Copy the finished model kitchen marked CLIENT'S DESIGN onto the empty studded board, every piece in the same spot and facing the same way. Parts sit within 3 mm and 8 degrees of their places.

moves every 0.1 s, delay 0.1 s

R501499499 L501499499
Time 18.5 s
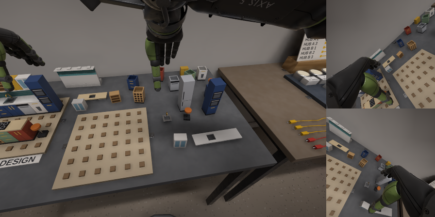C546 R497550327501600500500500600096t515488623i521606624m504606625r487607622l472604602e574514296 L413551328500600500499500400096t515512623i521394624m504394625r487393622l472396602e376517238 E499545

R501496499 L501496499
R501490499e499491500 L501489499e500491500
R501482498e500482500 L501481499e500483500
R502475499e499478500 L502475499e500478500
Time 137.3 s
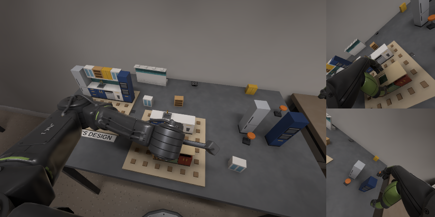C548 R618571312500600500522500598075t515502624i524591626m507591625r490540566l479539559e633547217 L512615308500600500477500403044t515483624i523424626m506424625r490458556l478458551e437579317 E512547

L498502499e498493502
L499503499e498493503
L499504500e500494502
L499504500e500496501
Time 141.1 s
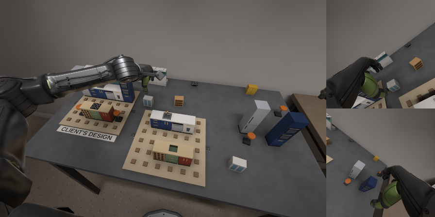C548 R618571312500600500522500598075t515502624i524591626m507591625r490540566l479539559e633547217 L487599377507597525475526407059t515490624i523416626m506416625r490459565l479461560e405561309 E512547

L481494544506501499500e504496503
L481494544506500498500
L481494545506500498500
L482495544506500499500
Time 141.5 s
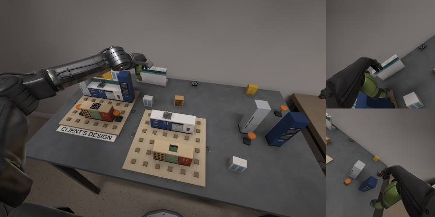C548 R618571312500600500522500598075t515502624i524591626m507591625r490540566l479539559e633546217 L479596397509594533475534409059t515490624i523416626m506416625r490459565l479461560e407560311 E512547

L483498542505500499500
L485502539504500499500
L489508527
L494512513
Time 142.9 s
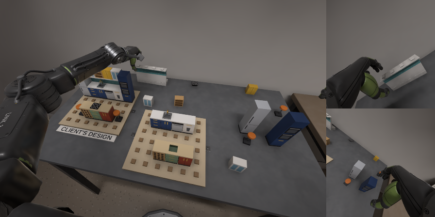C548 R618571311500600500522500598075t515502624i524591626m507591625r490540566l479539559e633546216 L471600421511591539476541412059t515490624i523416626m506416625r490459565l479461560e418562315 E512547

B503497500
B512488500
B521478500
L506501502500500500500 B526473500
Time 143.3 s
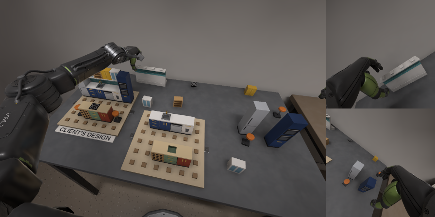C548 R619570312501600501522499598075t515502624i524591626m507591625r490540566l479539559e634547217 L472599422511591540476541412059t515490624i523416626m506416625r490459565l479461560e419562316 E512547

B524476500
B516485500
hold
hold
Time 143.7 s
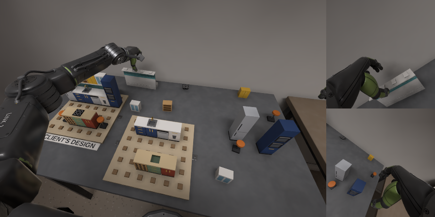C548 R617572311499600499522501598075t515502624i524591626m507591625r490540566l479539559e629546214 L470600420510591539475540412059t515490624i523416626m506416625r490459565l479461560e414562313 E512547

hold
hold
hold
hold
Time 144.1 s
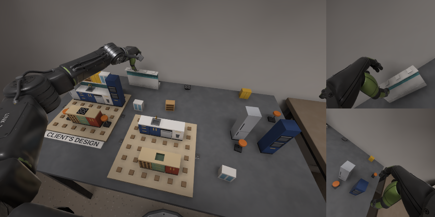C548 R619570312500600501522499598075t515502624i524591626m507591625r490540566l479539559e635547217 L472599421512591540476541412059t515490624i523416626m506416625r490459565l479461560e419562316 E512547

hold
hold
hold
hold
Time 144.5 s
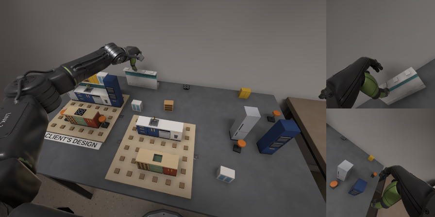C548 R618571311500600500522500598075t515502624i524591626m507591625r490540566l479539559e633546216 L471600421511591539476541412059t515490624i523416626m506416625r490459565l479461560e417562315 E512547

L500516502500501500500t500495500i500505500m500505500
L503532507501502499500
L503536510m500505500
L502529511t500496500i500505500m500505500
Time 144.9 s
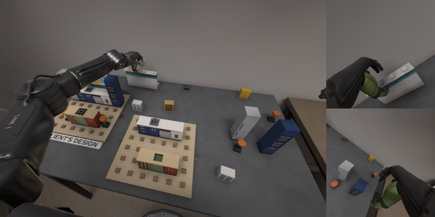C548 R618571312500600500522500598075t515502624i524591626m507591625r490540566l479539559e633546217 L472609423513591540475542413051t515486625i523421626m506420626r490459565l479461560e421566316 E512547

L501521508t500496500i500505500m500505500
L500512504t500496500i500505500m500505500
Lt500496500i500506500m500505500
R499499499 L499500499t500496500i500506500m500505500
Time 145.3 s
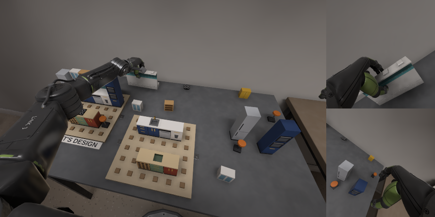C548 R618571311500600500522500598075t515502624i524591626m507591625r490540566l479539559e633546216 L473617427513591540475542413041t515482625i523426626m506426625r490459565l479461560e429570317 E512547

Lt500496500i500506500m500505500
Lt500495500i500506500m500505500
Lt500495500i500506500m500505500
Lt500495500i500506500m500505500
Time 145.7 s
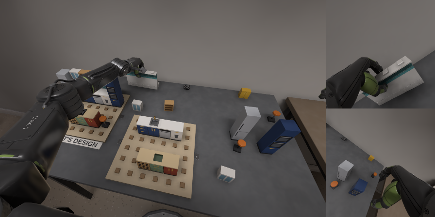C548 R618571311500600500522500598075t515502624i524591626m507591625r490540566l479539559e633546216 L473617427513591540475542413029t515477625i523434626m506433626r490459565l479461560e430570318 E512547

Lt500495500i500506500m500506500
Lt500495500i500506500m500506500
Lt500495500i500506500m500506500
L499498497t500495500i500507500m500506500
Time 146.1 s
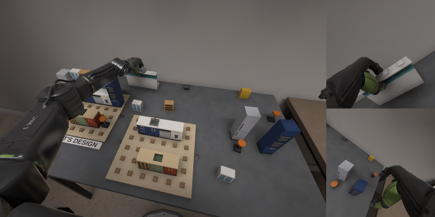C548 R618571311500600500522500598075t515502624i524591626m507591625r490540566l479539559e633547216 L473617427513591540475542413016t515471625i524441626m506440626r490459565l479461560e430571318 E512547

Lt500499500i500502500m500506500
Lt500491498i499506498m500504498l500500499
Lt501482494i498510496m499506496r500500497l500500498
Lt502475491i497513495m499509494l501500497
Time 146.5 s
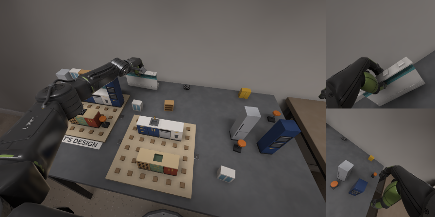C548 R618571311500600500522500598075t515502624i524591626m507591625r490540566l479539559e633546216 L473617427513591540475542413012t515470625i524443626m506443626r490459565l479461559e429570317 E512547

L499492497i497512495r500500497
L500480496i497514494m500511494r500500497l501499497
L504470488
L510467474t503479493r500500497l500500498e473487495
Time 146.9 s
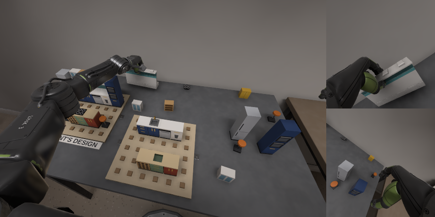C548 R618571311500600500522500598075t515502624i524591626m507591625r490540566l479539559e633546216 L473612426513591540475542413009t514467624i524443626m507442625r490460561l479461556e427569317 E512547

L514470463499500500500r500499497l500500498e470489491
L516477456e473494490
L518484454499499500500t504479492i497513495m498512494r500499497l500499498e479500490
L519488453e484499492
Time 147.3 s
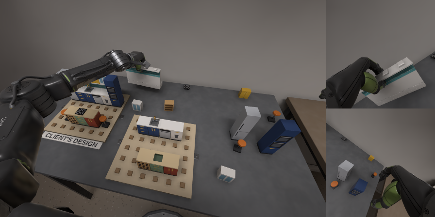C548 R618571311500600500522500598075t515502624i524591626m507591625r490540566l479539559e633547216 L479601409512591540475542413009t515467624i524444626m507443625r490459558l479460553e414565313 E512547

L520490452499499500500
L520491452r500499499l500499499
L519491452499498500500
L519491451499498501500
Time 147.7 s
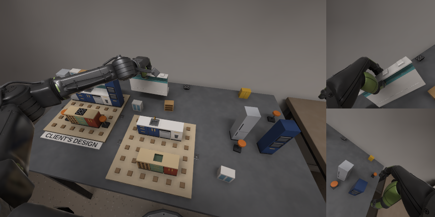C548 R618571311500600500522500598075t515502624i524591626m507591625r490540566l479539559e633547216 L487597389512591540477542412009t515467624i523443626m506443625r490458557l478459552e407565310 E512547

L520492451499499501500
L520494451e505500503
L519498452499499500500e509501505
L519503452e512505506
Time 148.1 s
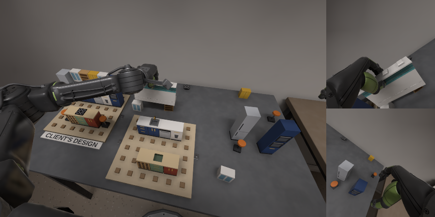C548 R618571312500600500522500598075t515502624i524591626m507591625r490540566l479539559e633547217 L495594367510591540479542412009t515467624i523443626m506443625r490458556l478459552e407566310 E512547

L517514456499499501500e515511506
L514526464e515517504
L509531475e512518501
L503528488
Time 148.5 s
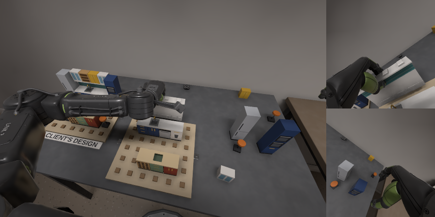C548 R618571312500600500522500598075t515502624i524591626m507591625r490540566l479539559e633546217 L501602350509591540480541411009t515467624i523443626m506443625r490458556l478459552e413571312 E512547

L499518496
L498507499
L499500499
hold
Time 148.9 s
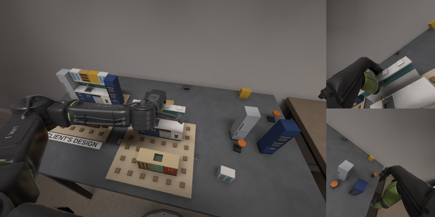C548 R618571312500600500522500598075t515502624i524591626m507591625r490540566l479539559e633546217 L502609349509591540480541411009t515467624i523443626m506443625r490458556l478459552e414575311 E512547

hold
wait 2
L498498500
L498498501
hold
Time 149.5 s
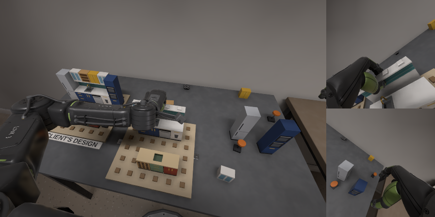C548 R618571312500600500522500598075t515502624i524591626m507591625r490540566l479539559e633546217 L502609349509591539480541411009t515467624i523443626m506443625r490458556l478459552e414576311 E512547

hold
hold
L499499497501500500500
L499500495502500499500
L499501493502500498500
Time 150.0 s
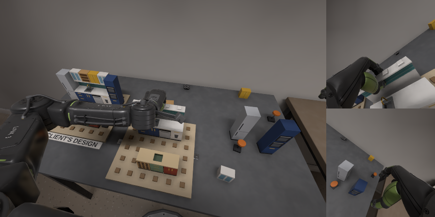C548 R618571312500600500522500598075t515502624i524591626m507591625r490540566l479539559e633546217 L502609349509591540480541411009t515467624i523443626m506443625r490458556l478459552e414576311 E512547

L499501493503500498500
L499500494503501499500
L498500494
L498499494
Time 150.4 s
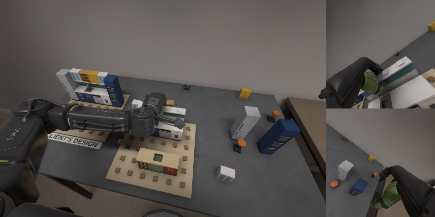C548 R618571312500600500522500598075t515502624i524591626m507591625r490540566l479539559e633546217 L502610347512589543481545413009t515467624i523443626m506443625r490458556l478459552e413578310 E512547

L498499494
L498499494
L498501496
L499502498
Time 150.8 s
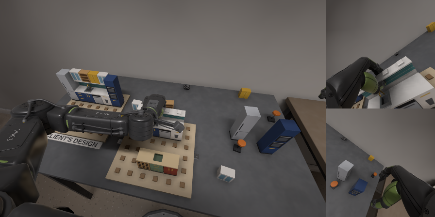C548 R618571312500600500522500598075t515502624i524591626m507591625r490540566l479539559e633546217 L501610344512589543480545413009t515467624i523443626m506443625r490458556l478459552e412578309 E512547

L499503499t503480493i497514494r499499499l500499499
L499503499
L499503499
L499503499
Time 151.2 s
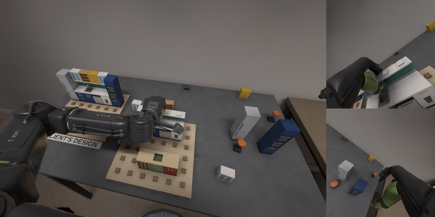C548 R618571312500600500522500598075t515502624i524591626m507591625r490540566l479539559e633546217 L501612344512589543480545413009t515467624i523443626m506443625r490457556l478458551e412579309 E512547

L499504499
L498503499
L498501499
hold
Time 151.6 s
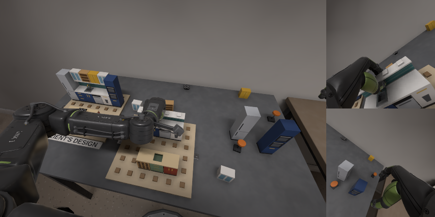C548 R618571312500600500522500598075t515502624i524591626m507591625r490540566l479539559e633546217 L501614344512589544480545413009t515467624i522443626m506443625r489457555l478458551e412580309 E512547

hold
L499499499
hold
hold
hold
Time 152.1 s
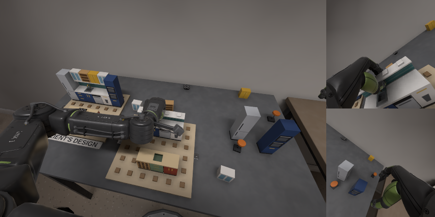C548 R618571312500600500522500598075t515502624i524591626m507591625r490540566l479539559e633546217 L501614344512589543480545413009t515467624i522443626m506443625r489457555l478458551e413580309 E512547

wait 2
L499499500t502487496i499510496m500508496
L499498500t500497499i500502499m500502499
L499497499t500501500i500498500m500498500
L499497499t500503500i500496500m500496500
L499496499t500506500i499492500m500492500r500501501l500500501
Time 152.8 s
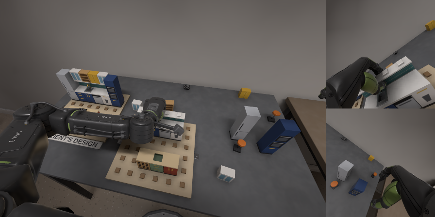C548 R618571312500600500522500598075t515502624i524591626m507591625r490540566l479539559e633546217 L501613344512589543480545413013t515469624i523441626m506441626r489457555l478458551e413580309 E512547

L498496499t500520500i499484499m500482499r500502504l501502503
L498493497t500519500i500483500m500483500l501502505
L497488494t500510500i501488500r500501507l501503504
L497480490t500501500l501501504
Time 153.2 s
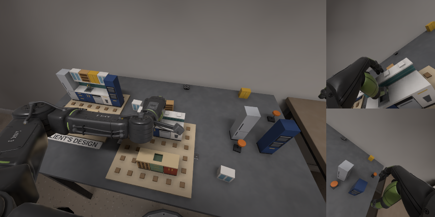C548 R618571312500600500522500598075t515502624i524591626m507591625r490540566l479539559e633546217 L501611343512589543480545413048t515487624i522425625m506424625r490459559l478460554e412580309 E512547

L497476488l501501504
L497483492t500498501r500500502l500500503
L498494497r500500502l500500502
Lt500499500
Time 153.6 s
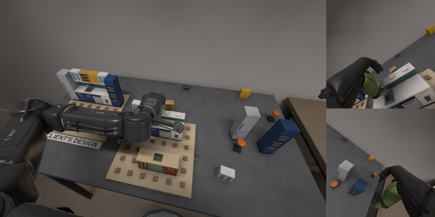C548 R618571312500600500522500598075t515502624i524591626m507591625r490540566l479539559e633546217 L500604340512589544480545413048t515485624i523422625m506422625r490459564l478461559e412577310 E512547

hold
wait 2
L501489497t500512500i501488500m500488500
L505481494499500500500t500514500i501486500m500486500e510491508
L516487487498500500500i500488500e523495512
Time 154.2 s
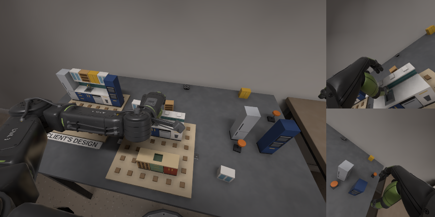C548 R618571312500600500522500598075t515502624i524591626m507591625r490540566l479539559e633546217 L500602340512589543480545413052t515487624i523420626m506419625r490459565l478461559e413577310 E512547

L527498479496501501500e536503514
L534507473494502502500e545509513
L537512470493502503500e549512510
L538514470492502503500e550513506
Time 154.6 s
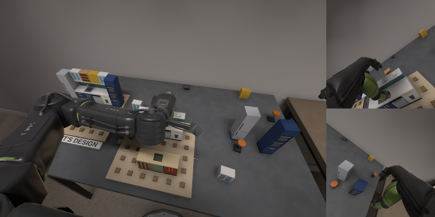C548 R618571312500600500522500598075t515502624i524591626m507591625r490540566l479539559e633546217 L511601331511592538478539411075t515498624i523408626m506408625r490459565l478461559e427577316 E512547

L537514470491503503500e549513501
L537515470491503503500e547512498
L537514470491503503500e546511495
L537515470491503503500e544511492
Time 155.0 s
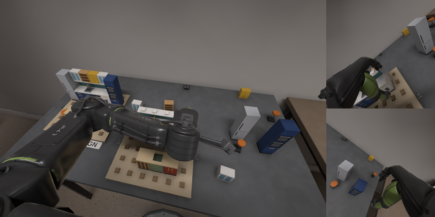C548 R618571312500600500522500598075t515502624i524591626m507591625r490540566l479539559e633546217 L527608317507597525473526407076t515498624i523408626m506408625r490459565l478461559e449583316 E512547

L538515471491503502500e543510489
L538514471491503502500e541507487
L537514470491503502500e540495490
L536513471493502502500e539482494
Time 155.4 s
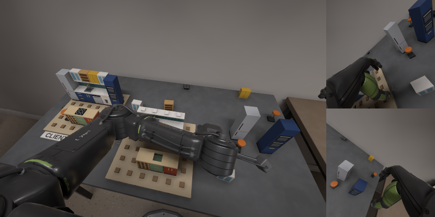C548 R618571312500600500522500598075t515502624i524591626m507591625r490540566l479539559e633546217 L544615304503599511468511406076t515498624i523408626m506408625r490459565l478461559e468587311 E512547

L534512474494502501500e537478494
L527509479495501500500e529486492
L518506484497501500500
L508503492
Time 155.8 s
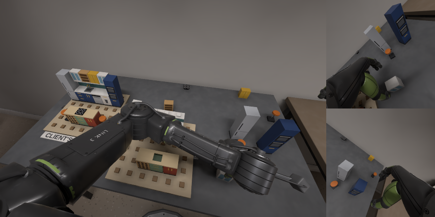C548 R618571312500600500522500598075t515502624i524591626m507591625r490540566l479539559e632546217 L559621291500600501465501406076t515498624i523408626m506408625r490459565l478461559e483580308 E512547

hold
L498499499
hold
hold
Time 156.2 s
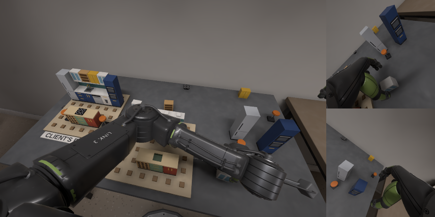C548 R618571312500600500522500598075t515502624i524591626m507591625r490540566l479539559e633546217 L561622289500600500464500407076t515498624i523408626m506408625r490459565l478461559e485580306 E512547

hold
L495507497500501499500t500487500i500511500m500512500
L491515495
L492518496501501499500t500488500i500510500m500512500
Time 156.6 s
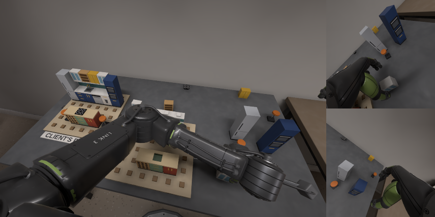C548 R618571312500600500522500598075t515502624i524591626m507591625r490540566l479539559e632546217 L560623289501600500463500407071t515496624i523410626m506410625r490459565l478461559e484581307 E512547

L496516498t500489500i500511500m500512500e496513496
L498512499t500490500i500512500m500512500e497514494
L499507499t500491500i500512500m500512500e498512495
L499502500500500500500t500491500i500512500m500505500
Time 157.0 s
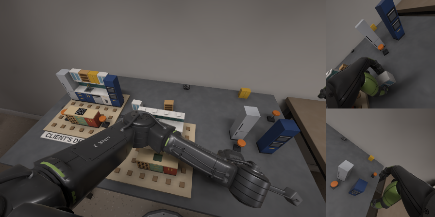C548 R618571312500600500522500598075t515502624i524591626m507591625r490540566l479539559e633546217 L559630288502600501463501407039t515480624i523426626m506427625r490459565l478461559e482587305 E512547

Lt500492500i500507500m500505500
Lt500501500i500502500m500501500
Lt501495498i499503498m500505498l501500499
L499500499t502488496i499507497m500507497r500500497l501500497
